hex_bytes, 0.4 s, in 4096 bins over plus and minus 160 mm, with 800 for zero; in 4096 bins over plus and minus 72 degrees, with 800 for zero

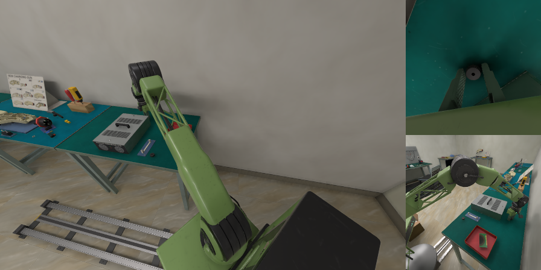R -483 690 980, -1 100 0, 72 1 -70, 35. Camera 693, 0 67 74, 100 0 0

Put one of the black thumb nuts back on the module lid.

800800800800800800CB0
